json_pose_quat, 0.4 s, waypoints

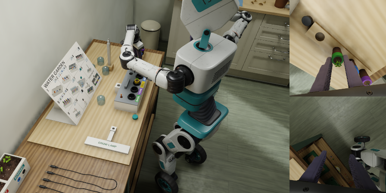R 290 -322 191, 0 0 -100, -97 25 0, 58. L 550 -38 80, -3 -26 -96, 99 -13 1, 29. Base. Camera -416 1030 1148, 45 -54 -71, -73 -68 6
{"right": {"position": [0.290, -0.322, 0.191], "rotation": [0.001, 0.612, -0.791, 0.001], "gripper": 0.058}, "left": {"position": [0.550, -0.038, 0.080], "rotation": [0.091, 0.744, 0.655, -0.098], "gripper": 0.029}, "base": [0.000, 0.000, 0.000]}

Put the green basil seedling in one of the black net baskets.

{"right": {"position": [0.289, -0.321, 0.190], "rotation": [-0.001, 0.610, -0.792, -0.005]}, "left": {"position": [0.548, -0.035, 0.108], "rotation": [0.087, 0.743, 0.656, -0.099], "gripper": 0.027}}
